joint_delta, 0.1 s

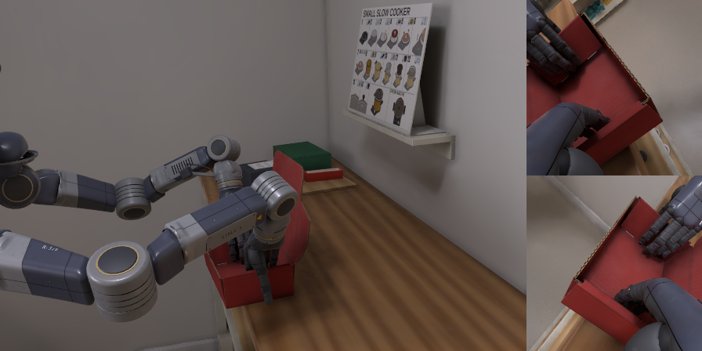R joints 20 86 -71 46 101 -91 -69, 594 -113 899, 1 -14 -99, -9 99 -14, 96, tips 15 -12 123, 21 107 124, 4 108 125, -13 106 121, -28 103 103. L joints 23 72 -47 61 72 -101 -56, 570 148 891, -2 20 -98, -8 98 20, 96, tips 15 12 123, 21 -97 126, 2 -112 126, -12 -107 122, -28 -105 102. Torso joints 471. Base. Camera 445 -1094 1421, 17 95 -28, 98 -19 -6

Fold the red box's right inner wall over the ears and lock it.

R484532461509466486528500t500501500i500499500m500499500r500500500l500501500 L491531480499480472521500t500500500i500503501m501503500r500500500l500500500 B500500500
